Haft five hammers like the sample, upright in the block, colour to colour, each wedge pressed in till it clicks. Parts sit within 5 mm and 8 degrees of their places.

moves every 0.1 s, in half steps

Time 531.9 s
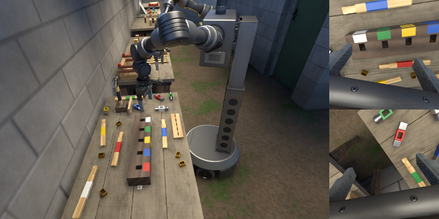C536 R488640579500600500470500405110e517525616 L472641453500600500470500405110e510538419

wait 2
L501500498
L503498495
L504498491
L506498487499502502500
L509498482e517500488
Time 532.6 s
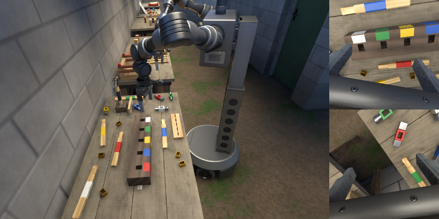C536 R488640579500600500470500405110e517525615 L472641452500600500469500405110e511538417

L510498480502502501500e523500485
L511500478502504501500e523504485
L513502478502504501500e527508482
L516504477502506501500e528510480
L518506477502506501500
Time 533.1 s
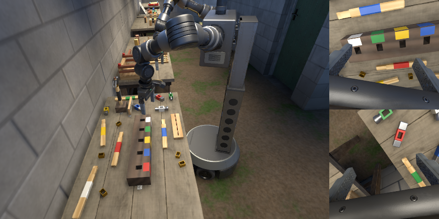C536 R488640579500600500470500405110e517525615 L475641446499600502466501406110e518540413

L519508480502506501500
L521512484504508500500
L522514486504510500500e531528477
L522518491506512501500e531534477
L523522498506514501500e528536478
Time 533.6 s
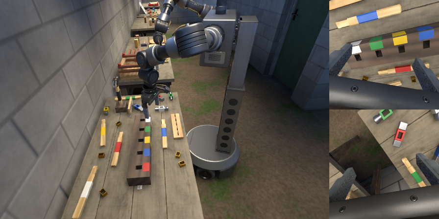C536 R488640579500600500470500405110e517526615 L480645442498600506458505409110e526546407

L522524504509516500500e525538481
L522526511509518500500e522544482
L519528516509522500500e516546486
L517528524509524500500e506548492
L514530531509526500500e502548492
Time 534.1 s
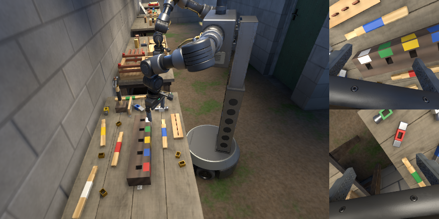C536 R488640579500600500470500405110e517526615 L486652445500599514443512419110e531557403

L511528537511528501500e498548495
L508528542511530501500e489548499
L505524545510532503500e484546501
L501522547509536504500e479540506
L499518548507538504500
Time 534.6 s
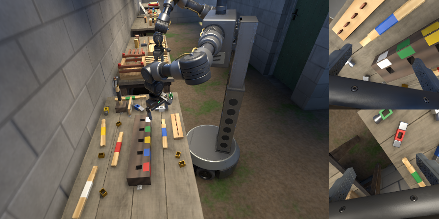C536 R488640579500600500470500405110e517526615 L487658456503597522422517439110e528569403

L497514547506540505500
L494510548505540507500e467532513
L491508545504540506500e463524516
L489504541501540507500e457514519
L487500536501540507500e457502519
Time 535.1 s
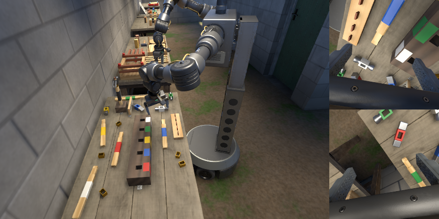C536 R488640579500600500469500405110e517525615 L486661467507597524405514471110e519576407

L487494531498540508500e456494521
L485492526496540509500e461492521
L484490519496538509500e464488520
L484488514494536508500e466480519
L482484509494534508500e464478520
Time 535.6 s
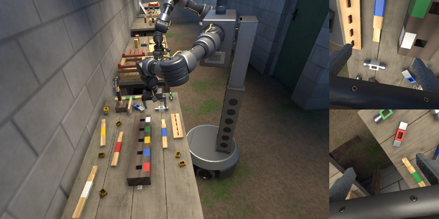C536 R488640579500600500469500405110e517525615 L482659473507598519400506505110e509573413

L481484506492532507500e468478520
Re500500500 L482484500492530507500e472476520
L483482498489528508500e475472515
L483482494490526506500e480472514
L484482492490522506500e483472512
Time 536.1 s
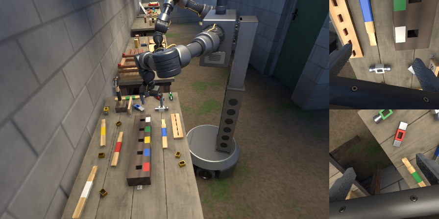C536 R488640579500600500469500405110e517525615 L477655473505599509405501531110e502566417

L487482491491520505500e487474509
L487484491491518505500e488478512
L488486492493514505500e493476510
L490486493494512504500
L492486494495510502500
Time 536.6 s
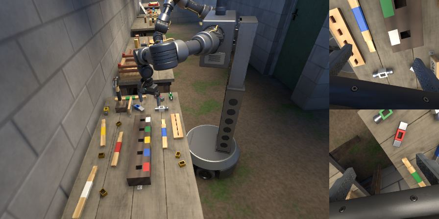C536 R488640579500600500470500405110e517526616 L474651471501600502411500545110e500561420

L495492493495506502500
L495496496496504503500
Le497492501
hold
hold
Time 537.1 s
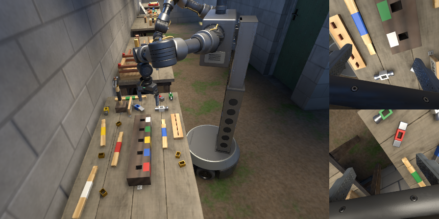C536 R488639579500600500469500405110e516525615 L473650470500600500412500548110e499559421

hold
hold
L500498500
B499500504
B497500511
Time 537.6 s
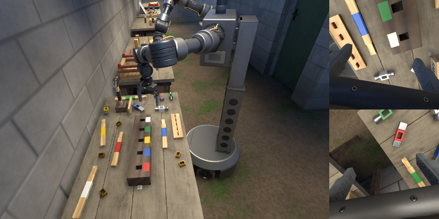C536 R488640579500600500470500405110e516525615 L473650470500600500412500548110e500559420

B495500520
L504500497 B493500529
B491500538
R502498496 B489500545
B487499551
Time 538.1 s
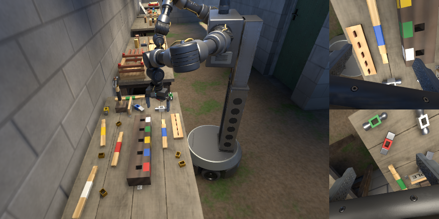C536 R489640562500600500483500401110e513525604 L490650452500600500407500536110e520559409

L503498499 B485499557
B484499563
B483499568
B482499573
R500500500 B480499577
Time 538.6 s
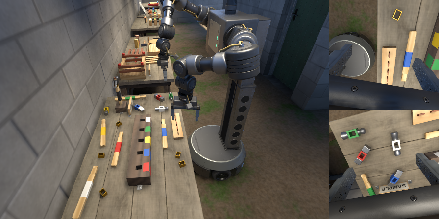C536 R498640532500600500509500400110e511525580 L528650426500600500401500510110e566559392

B480498579
L504498500 B480498580
B479498581
B479498580
B480498579
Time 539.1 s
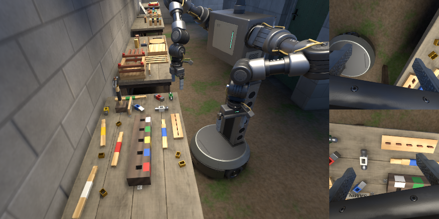C536 R520640501500600500539500408110e517525550 L580650408500600500402500479110e627559388

B481498577
B481498574
L497500501 B482499570
B483499565
B485499561
